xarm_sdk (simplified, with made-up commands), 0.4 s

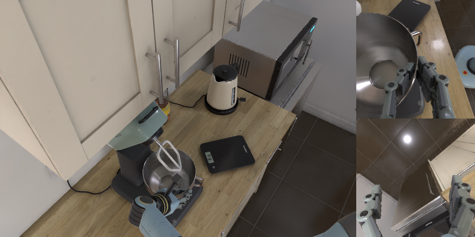R 516 -241 229, 0 0 -100, 0 100 0, 104. L 383 519 150, 44 -62 -65, -85 -52 -7, 3. Camera -71 633 1093, 63 -13 -76, -21 -98 -1
right.set_servo_cartesian([515.6, -240.7, 228.8, -180.0, -0.1, 180.0])
right.set_gripper_position(850)
left.set_servo_cartesian([383.3, 519.1, 150.2, -173.6, -49.4, -63.2])
left.set_gripper_position(26)

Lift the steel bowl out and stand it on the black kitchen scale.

right.set_servo_cartesian([515.1, -241.1, 228.8, -180.0, 0.0, 180.0])
left.set_servo_cartesian([383.8, 519.4, 160.8, -172.1, -49.6, -64.4])
left.set_gripper_position(0)
